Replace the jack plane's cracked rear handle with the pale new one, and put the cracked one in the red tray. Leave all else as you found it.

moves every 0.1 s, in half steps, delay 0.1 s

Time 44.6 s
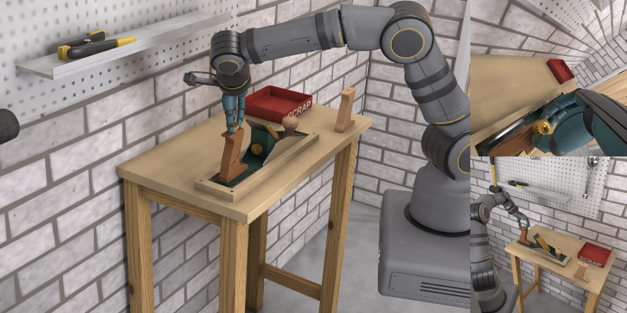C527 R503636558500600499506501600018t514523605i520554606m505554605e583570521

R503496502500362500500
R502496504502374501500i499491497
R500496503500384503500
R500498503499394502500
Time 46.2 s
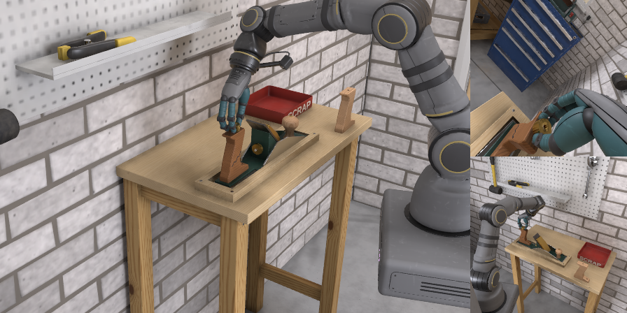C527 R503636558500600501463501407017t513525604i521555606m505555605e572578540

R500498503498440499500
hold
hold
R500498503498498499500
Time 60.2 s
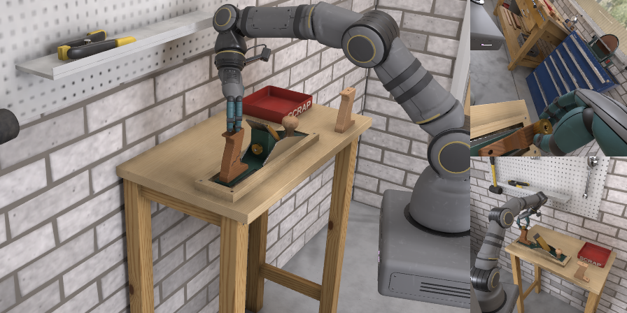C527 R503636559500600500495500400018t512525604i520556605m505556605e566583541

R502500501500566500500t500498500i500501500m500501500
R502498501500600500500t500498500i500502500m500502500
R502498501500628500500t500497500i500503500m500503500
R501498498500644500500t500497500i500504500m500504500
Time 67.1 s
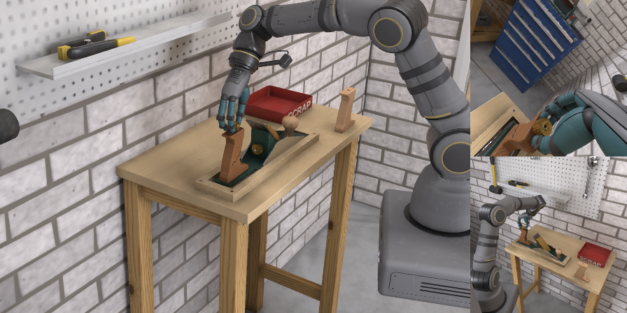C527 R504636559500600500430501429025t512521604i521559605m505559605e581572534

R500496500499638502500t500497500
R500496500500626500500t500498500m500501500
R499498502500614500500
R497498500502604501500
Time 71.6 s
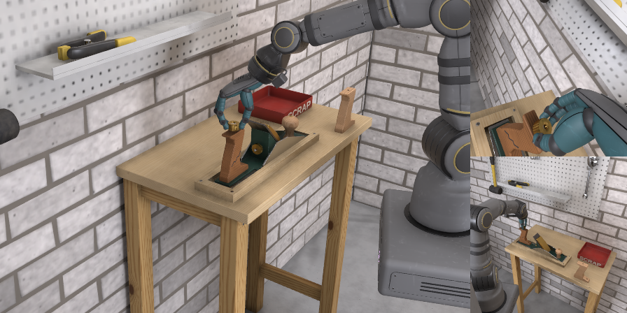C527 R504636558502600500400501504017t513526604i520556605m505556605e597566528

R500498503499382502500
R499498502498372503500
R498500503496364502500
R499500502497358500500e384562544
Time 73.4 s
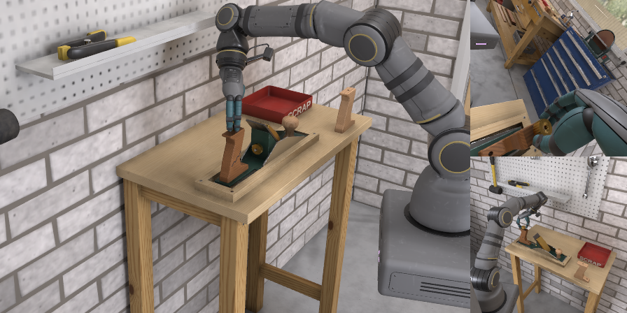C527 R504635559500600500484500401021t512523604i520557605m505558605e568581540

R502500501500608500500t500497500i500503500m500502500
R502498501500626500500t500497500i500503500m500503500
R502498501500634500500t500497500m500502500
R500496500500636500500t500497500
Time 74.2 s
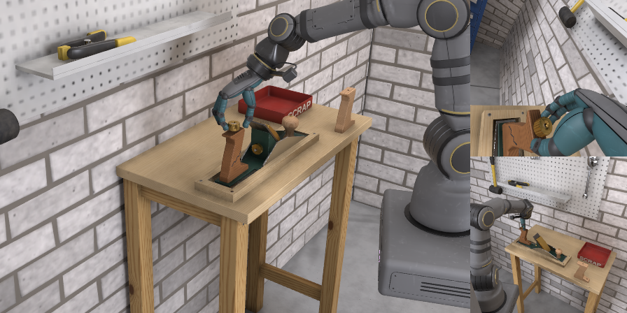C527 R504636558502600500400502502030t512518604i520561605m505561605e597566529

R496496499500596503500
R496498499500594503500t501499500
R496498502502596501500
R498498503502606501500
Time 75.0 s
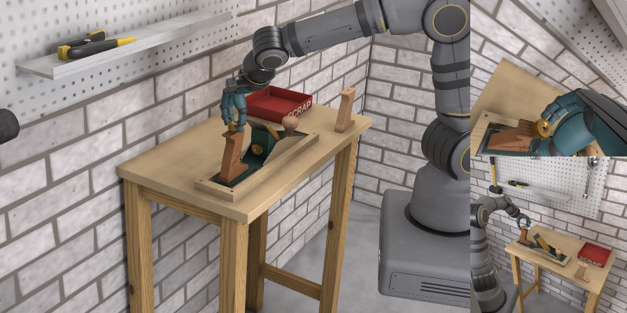C527 R504635558500600498472502596030t513517604i520561605m505561605e588568521

R497500500503638500500
R497502500503622500500
R500502500501598498500
R502500501500564500500
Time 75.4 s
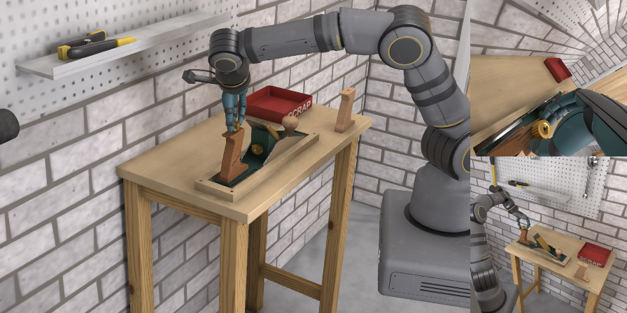C527 R503635558500600500543500590030t513517604i520561605m505561605e570578515

R502500501
hold
R502500501498502499500
hold
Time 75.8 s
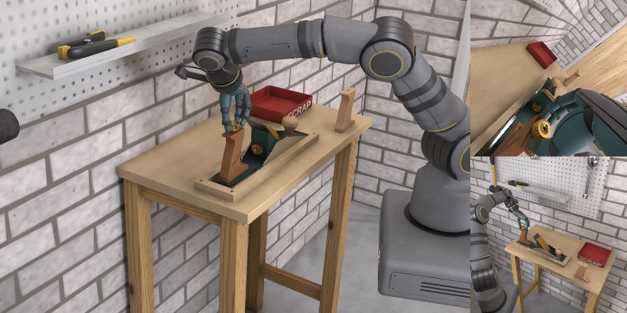C527 R504635558500600500555500583030t513517604i520561605m505561605e567581515

hold
hold
Rt500503500i500496500m500496500
R499500502500498500500t500509500i500491500m500495500
R499500502500496500500t500510500i500494500m500495500
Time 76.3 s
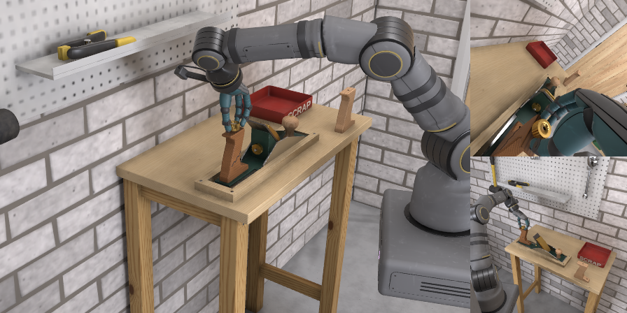C527 R504635558500600500555500583024t513520604i520557605m505558605e567581516

R499500502500492500500t500504500i500495500m500495500
R500498503500482500500t500498500i500499500m500495500
R502500501500470500500t500503499i500497499m500499499
R502500501500448500500t501509498i499496499m500498499
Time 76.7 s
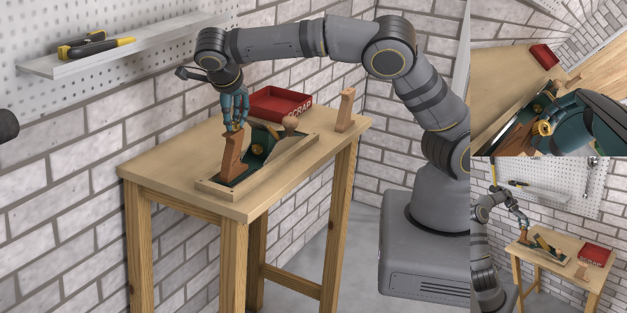C527 R504635558500600500548500588020t513521605i520555606m505554606e569579515

R500500500500424500500t500512497i499495498m500498498
R502498501499398502500i499495499m500497499
R502498501499380502500m500496499
R502498501499370502500i499494499
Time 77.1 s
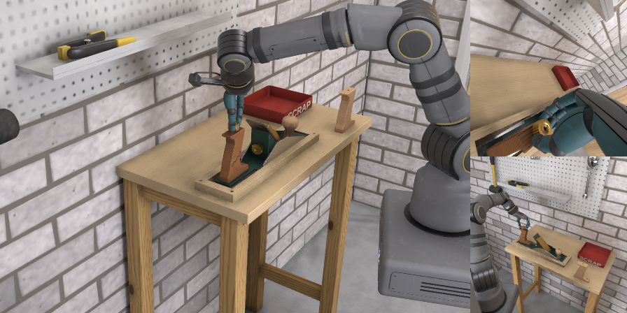C527 R504635558500600499497501600018t513523604i520554606m505554605e582571518

R502498501500368500500t500512497i499493498m500495498
R500498503502374501500t500513497
R500498503502380501500t501514496
R500498503499390502500m500494498
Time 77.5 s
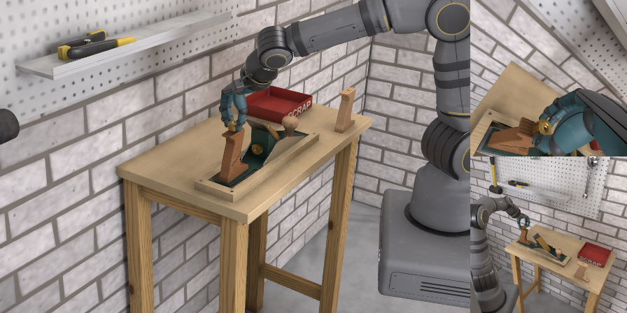C527 R504636558501600500430501571017t513524604i520554606m505555605e597566526

R502498504499398502500i499492498
R501498506499406502500
R499498504499408502500
R499498504500406500500t501512497
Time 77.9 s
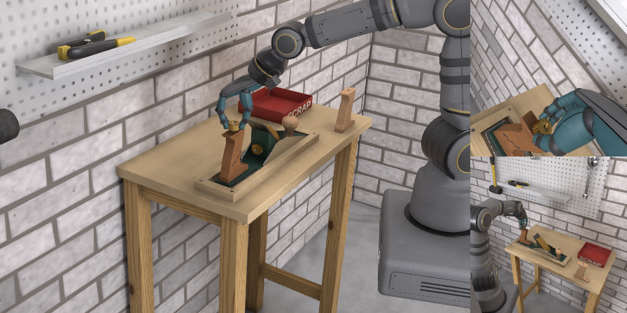C527 R504635558501600500402501522017t513525604i521555606m505555605e599565528

R499496504499398502500
R499494504498398503500
R498492503498408503500
R499492502498430503500
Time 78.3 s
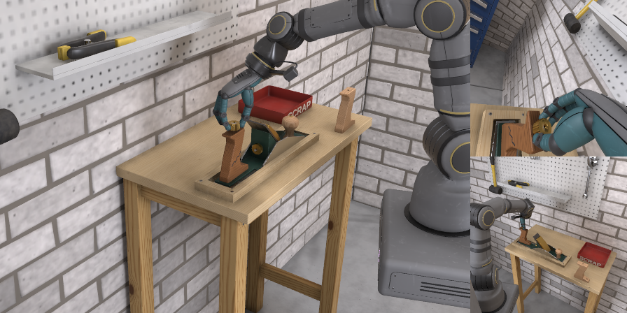C527 R504635558500600501406501466017t513525604i521555606m506555606e591567530

hold
R502496501497482500500
hold
hold
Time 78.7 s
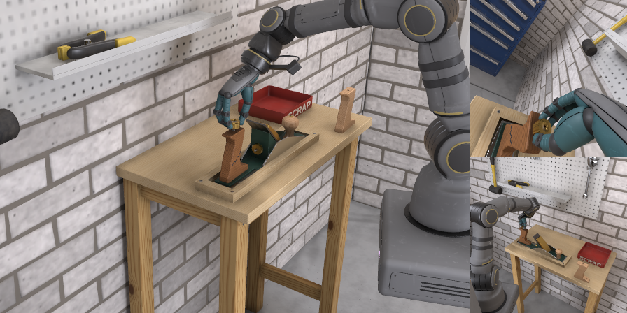C527 R504634558500600500414499449017t513525604i521555606m505555606e587569531

R499500502
hold
R502498501
R505492496
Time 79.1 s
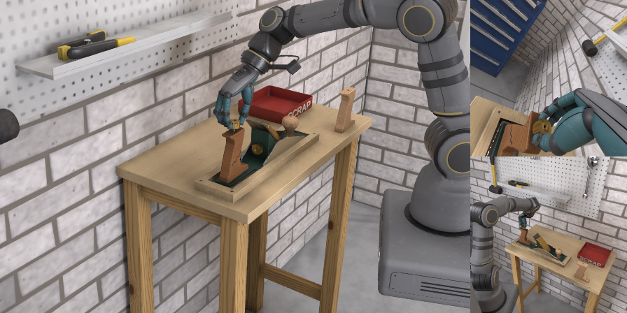C527 R504634558500600499414499449017t513525604i521555606m505555606e587569531

R514484488
R532484469
R551490448
R566510434
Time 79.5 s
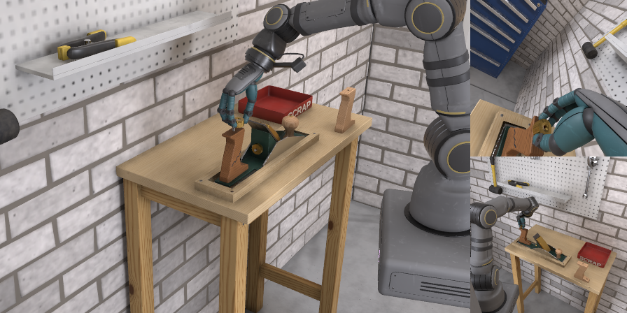C527 R508632554500600499414499449017t513525604i521555606m505555606e594567530

R569532429
R552566449
R528596471
R508616489
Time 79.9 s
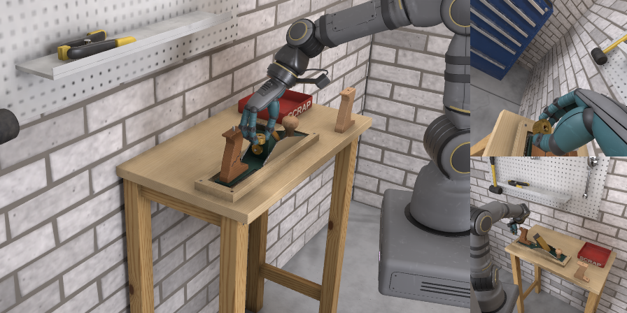C527 R518641545499600499414499449017t513525604i521555606m505555606e604565529

R501622498
R500610503501500498500
R500590503
R500566503t503512496m500493497
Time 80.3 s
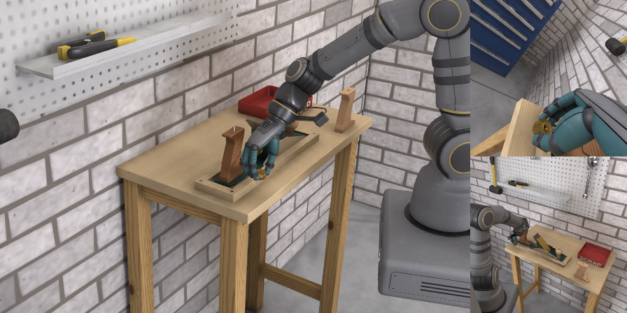C527 R518660544500600500414500449017t513525604i521554606m505555606e593567529

R500546500
R500532500
R499524502e479508495
R499516502
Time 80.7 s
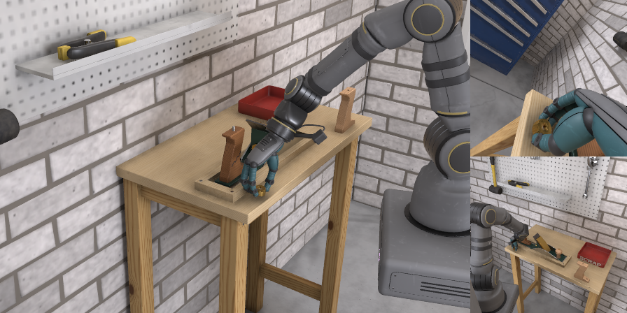C527 R518667544500600500414500449017t514524604i521554606m506554605e588568529

hold
hold
hold
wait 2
R500500500t500513497i498492497m499494498
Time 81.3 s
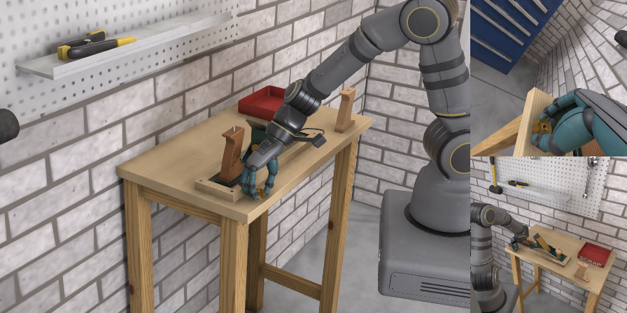C527 R518668544500600500414500449017t514524604i521554606m506554605e587569529

hold
R498500499
hold
hold
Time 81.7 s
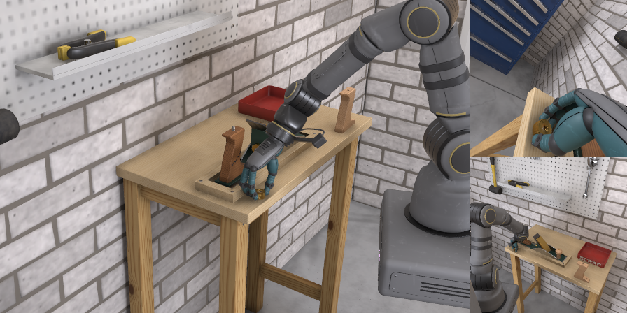C527 R518668544500600500414500449017t513523605i520554605m505554605e587569529

hold
Rt501511497i499494499m500496499
Rt500504499i500498499m500498499
Rt500499500i500501500m500501500
hold
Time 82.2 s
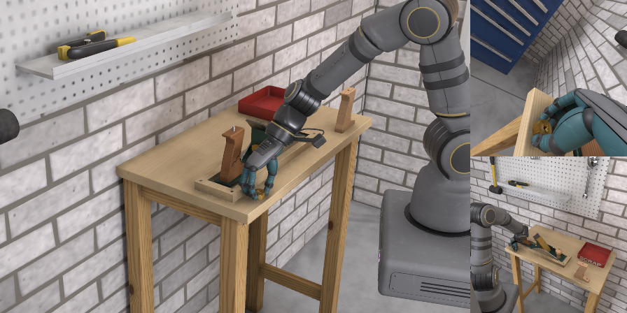C527 R518668544500600500414500449018t513523605i520554605m505554605e587569529

Rt500498500i500502500m500502500
Rt500497500i500502500m500502500
Rt500494500i500505500m500505500
Rt500489500i500509500m500509500
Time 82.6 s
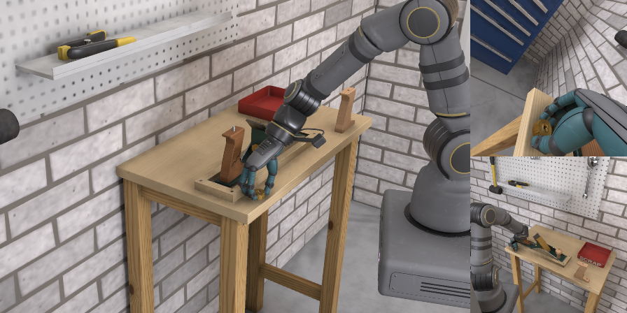C527 R518668544500600500414500449023t513521605i520557605m505557605e587569529

Rt500489499
hold
Rt500499500
Rt500502500m501501500
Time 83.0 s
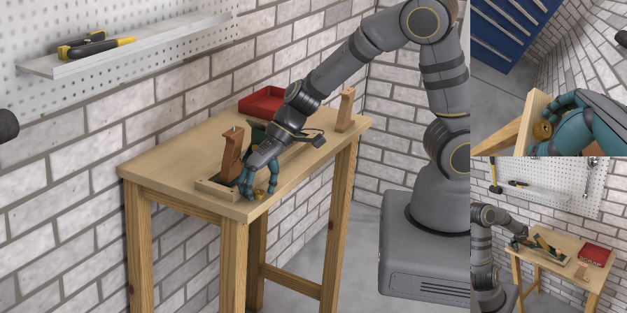C527 R518668544500600500414500449042t513510604i520565605m505565605e587569529

Rm501501500
Rt500502500
R500496500
R500484500500504500500
R500468503500510500500
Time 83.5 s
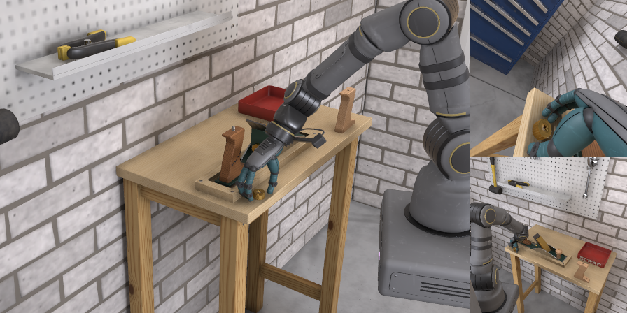C527 R518668544500600500414500450040t513513604i520566605m506566605e587568529

R500444503500520500500
R500422503500526500500
R500398500500534500500
R499382502500540500500
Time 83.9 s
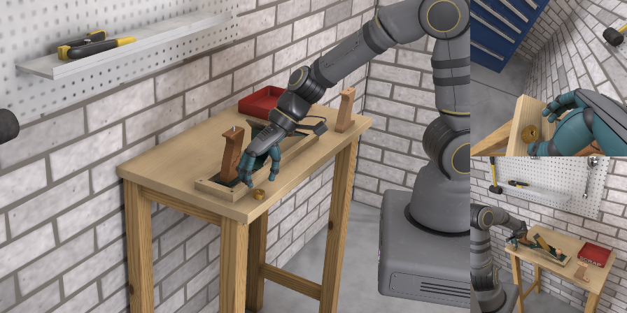C527 R518656544500600500408500462040t513513604i520566605m506566605e599566529

R499374502499544502500
R496376505500546500500
R484398515500554500500
R470426530500564500500
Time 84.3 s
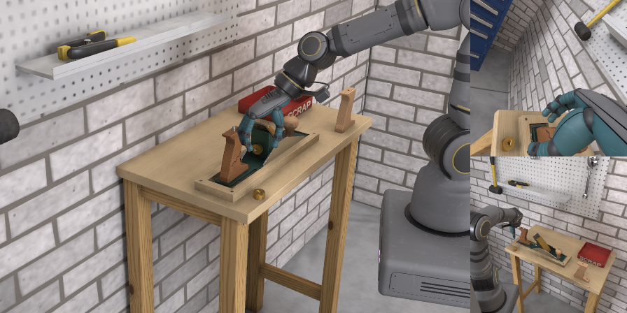C527 R517636545500600500401500487040t513513604i520566605m506566605e614565529

R455460544498576499500
R447482553498582499500
R444496556500582500500
R448504551500578503500
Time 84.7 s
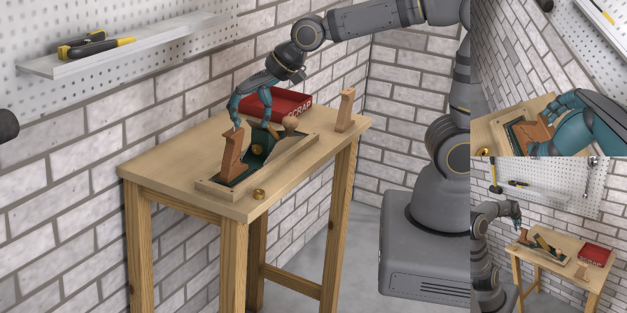C527 R509631553501600500405501531040t513513604i520566605m506566605e608565527

R459516539500560503500
R473530527499538502500
R484542515500518500500
R494548508
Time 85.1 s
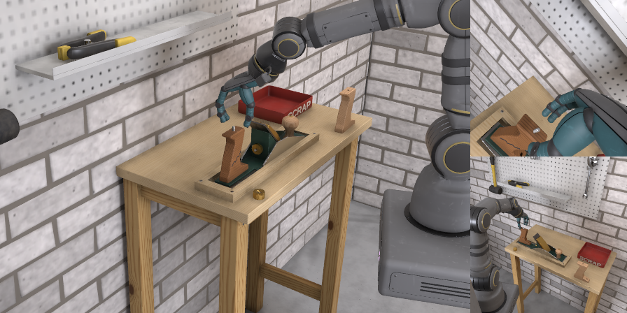C527 R504635558500600499417500556040t513513604i520566605m506566605e600565528

R499548502
R500542500
R500528500
hold
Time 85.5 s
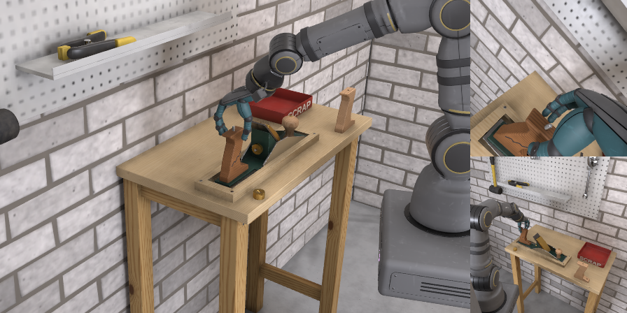C527 R504642558500600500418500557040t513513604i520566605m506566605e597566528

R499504502
hold
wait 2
Rt500505500i500495500m500495500
Rt500511500i500489500m500489500
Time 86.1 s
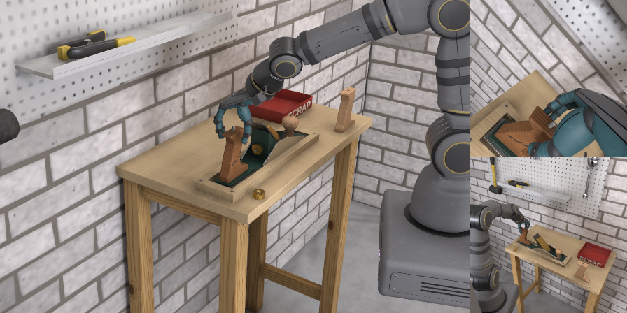C527 R504643558500600500418500557038t513514604i520565605m506565605e597566528

Rt500511500i500488500m500488500
Rt500506500i500497500m500497500
Rt500504499i499498499m499498499
Rt501511497i499495498m499495497
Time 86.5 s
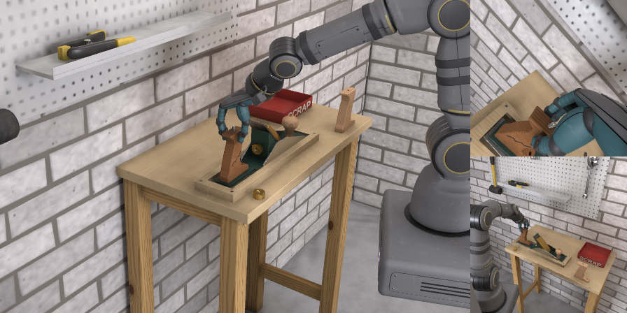C527 R504642558500600500418500557022t513522604i520557605m506557605e597566528

Rt502518494i499490497m499490496
hold
R500494500t501517494i499490497m500490497
R500482500
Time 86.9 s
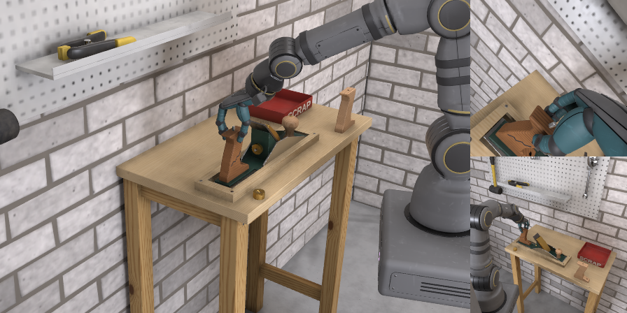C527 R504642558500600500418500557019t513524604i520555605m505555605e597566528

R500466500
R499452502
R500436503
R500420503
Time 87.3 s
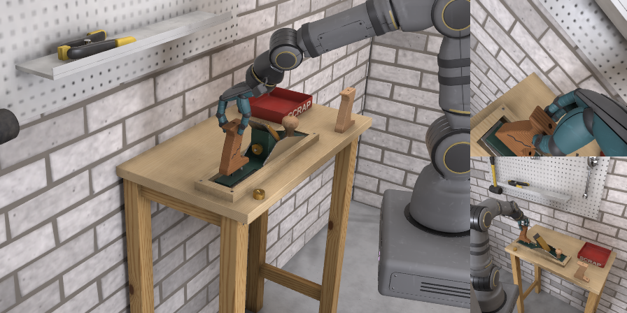C527 R504636558500600500418500557018t513524604i520555605m506555605e599566528

R500406500
R500398500
R500396503
R501400508
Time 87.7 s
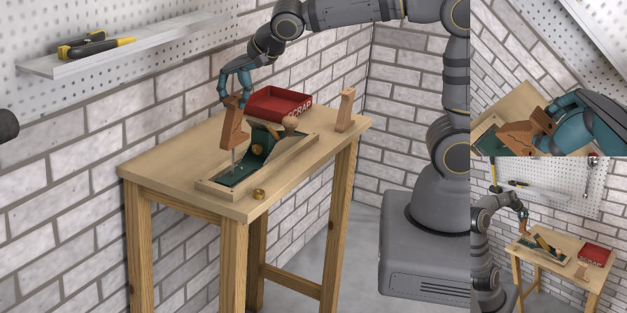C527 R504619558500600500418500557018t513524604i520555605m506555605e603565527

R509418529500504500500
R524452565500508500500
R537486602500514500500
R547508626500516500500
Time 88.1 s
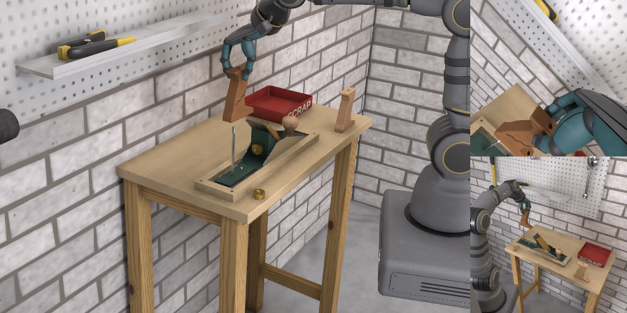C527 R507609567500600500420500560018t513524604i520555605m506555605e603565528

R552516635500518500500
R553518638500518500500
R553520638500518500500
R553522638500518500500
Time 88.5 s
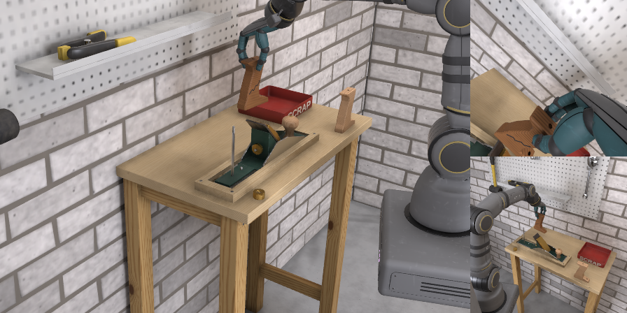C527 R516612589500600499426501568018t513524604i520555605m506555605e602565530

R553526638500516500500
R551530637502516501500
R547536636501516498500
R542542635503516500500
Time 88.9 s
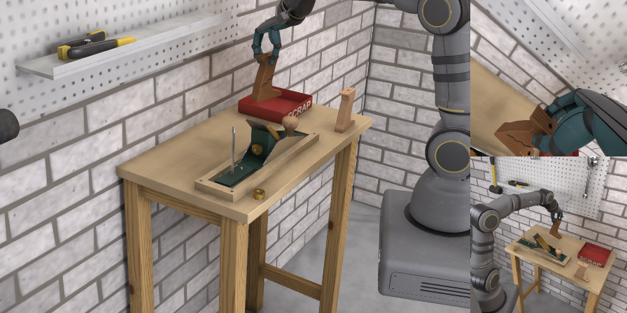C527 R524617612500600499433501574018t513524604i520555605m506555605e595567536

R538546637501516498500
R535550635502516501500
R532552635500518500500
R531556634502516501500
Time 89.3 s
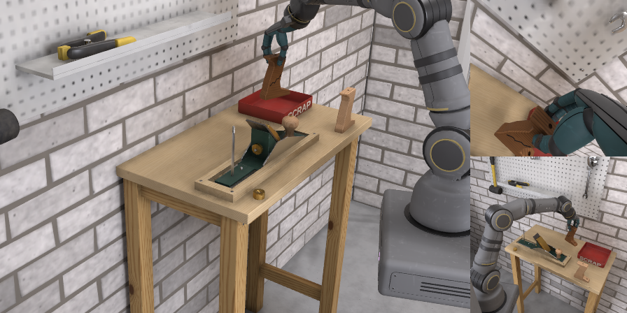C527 R530625635500600499440501580018t513524604i520555605m506555605e586573548

R530554628502516501500
R528550617502514501500
R522542598500512500500
R516530573500508500500
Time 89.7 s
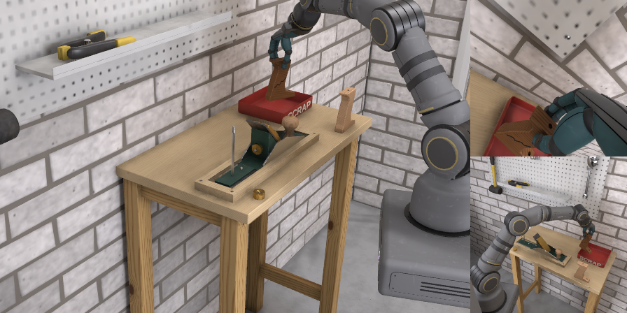C527 R535634656500600499447501585018t513524604i520555605m506555605e581584563

R507520548
R502508524502502501500
R501502508
hold
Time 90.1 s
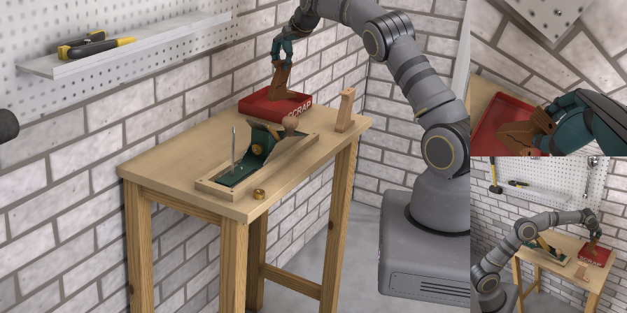C527 R536637662500600499449501586018t513524604i520555605m506555605e581590568

hold
hold
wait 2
R500516500
R500534500
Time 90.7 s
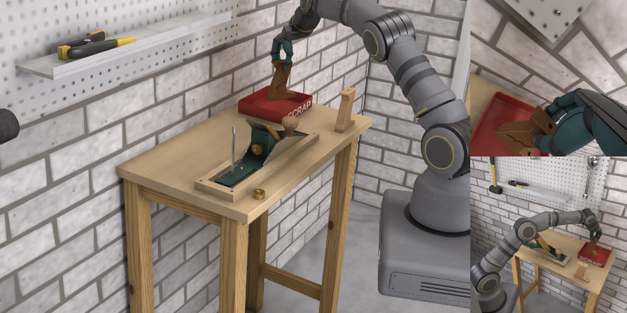C527 R537637662500600500449500586018t513524604i520555605m506555605e581589568

R500550500
R498552499
R498544499
R498532499
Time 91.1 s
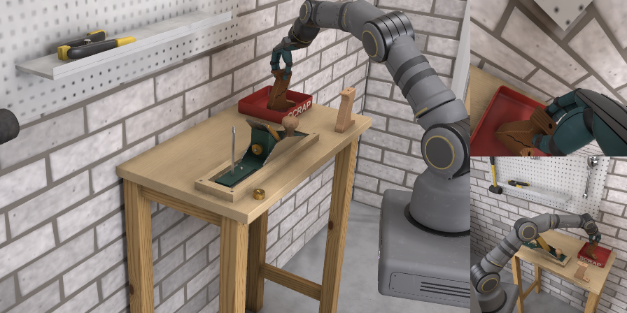C527 R537645662500600499449500586018t513524604i520555605m506555605e580590568

hold
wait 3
R500506500t500509498i499496499m500495498
Rt500501500i500500501m500499500
Rt500499500i500501500m500501500
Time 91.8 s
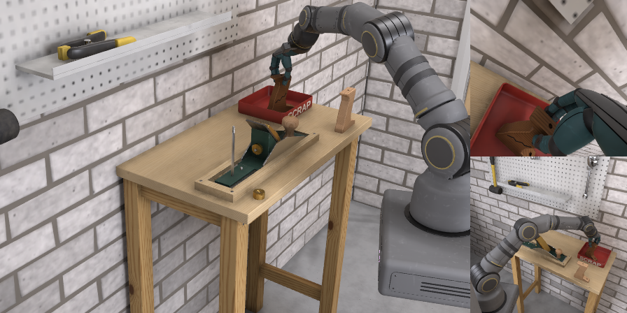C527 R536647662500600500449500586019t513523604i520555605m506555605e580590568

Rt500499500i500502500m500502500
Rt500498500i500502500m500502500
Rt500498500i500503500m500503500
Rt500492500i500509500m500509500
